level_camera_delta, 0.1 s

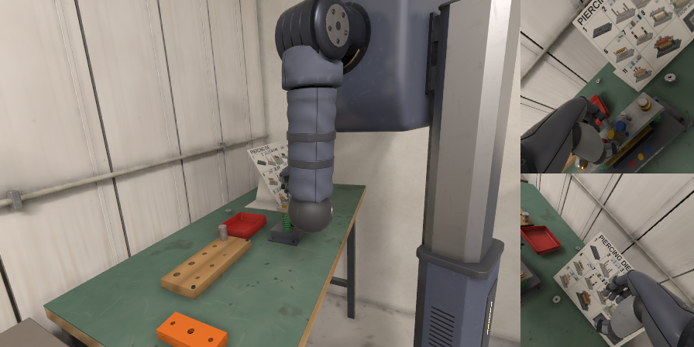R 211 93 1107, 0 100 1, -98 0 21, 39, tips 15 20 124, 21 74 125, 4 74 126, -12 75 122, -28 76 109. L 100 266 833, -1 100 -2, 79 0 -61, 16, tips 15 -25 125, 15 -69 126, 7 -44 74, -10 -41 65, -22 -40 58. Base. Camera 1206, -2 21 98, 100 8 0

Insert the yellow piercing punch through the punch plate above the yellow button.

R500500500t500500500i500500500m500500500r500500500l500500500 L499493500501501500498t499498500i500501500m500500501r500501501l500500500 B500500500
